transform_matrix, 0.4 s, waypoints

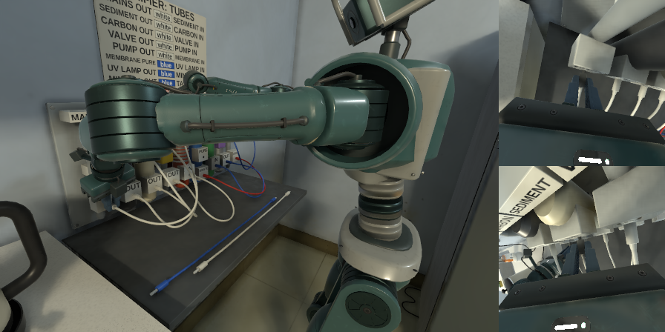R 600 171 277, 43 39 -82, -2 -90 -44, 12. L 600 331 118, 42 -18 -89, 1 -98 20, 12. Base. Camera -9 631 427, 49 -82 -30, -85 -52 4
right matrix: 0.904 -0.019 0.426 0.600 -0.201 -0.900 0.388 0.171 0.376 -0.436 -0.817 0.277; gripper: 0.012
left matrix: 0.907 0.013 0.420 0.600 0.098 -0.979 -0.180 0.331 0.409 0.204 -0.889 0.118; gripper: 0.012
base: 0.000 0.000 0.000

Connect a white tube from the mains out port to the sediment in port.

right matrix: 0.889 -0.016 0.458 0.617 -0.211 -0.901 0.378 0.171 0.407 -0.433 -0.804 0.276; gripper: 0.000
left matrix: 0.895 0.013 0.447 0.616 0.103 -0.979 -0.177 0.331 0.435 0.204 -0.877 0.116; gripper: 0.000
